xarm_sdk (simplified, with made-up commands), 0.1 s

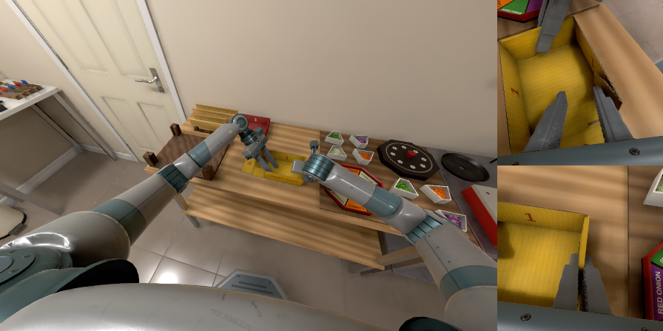R 618 -164 24, 57 -7 -82, -12 -99 0, 6. L 609 -29 25, -26 -65 -71, -93 37 0, 40. Base. Camera 132 11 625, 62 10 -78, 15 -99 0
right.set_servo_cartesian([618.1, -164.3, 24.1, -179.9, -35.3, -7.1])
right.set_gripper_position(40)
left.set_servo_cartesian([609.1, -29.0, 25.2, 179.8, -44.9, -111.7])
left.set_gripper_position(265)
base.move(0.0, 0.0, 0.0)

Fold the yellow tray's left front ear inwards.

right.set_servo_cartesian([618.3, -164.4, 23.9, -179.9, -35.3, -7.2])
right.set_gripper_position(34)
left.set_servo_cartesian([620.2, -23.6, 25.2, 179.7, -44.9, -110.1])
base.move(0.1, 0.2, 0.0)
